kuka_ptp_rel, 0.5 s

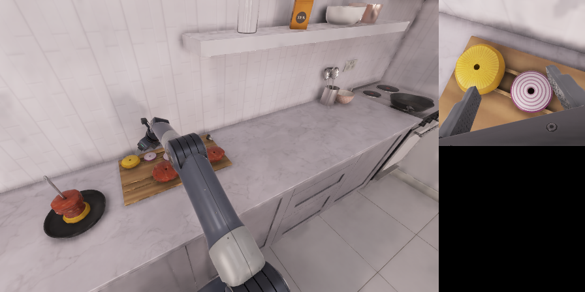R joints -3 71 30 29 49 133, 831 126 100, 50 39 -77, 61 -80 -1, 83. Torso joints 579. Base. Camera 18 114 701, 69 -36 -63, -46 -89 0

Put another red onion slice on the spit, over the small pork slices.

PTP_REL {A1 0.67, A2 4.36, A3 -4.68, A4 -1.20, A5 -0.60, A6 1.89}
